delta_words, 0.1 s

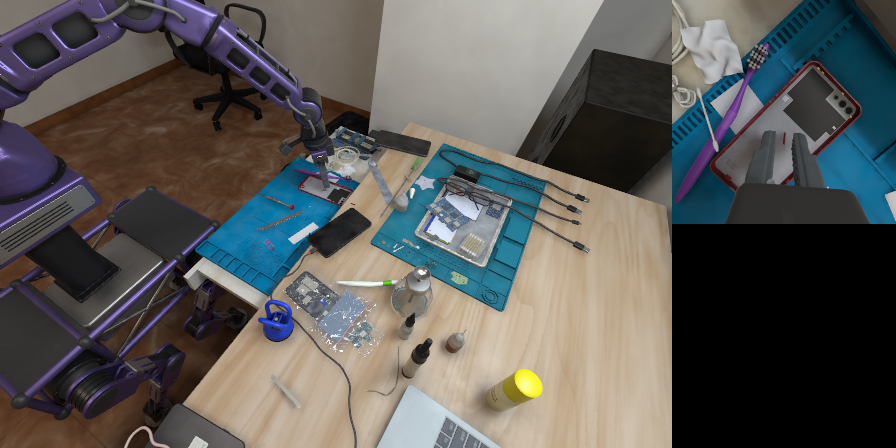R -14 633 690, 18 98 4, 20 0 -98, 14. Camera 1343, 2 77 64, 100 -3 0

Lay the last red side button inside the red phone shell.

R right 5 up 37 near 10 cw 7 tipleft 2
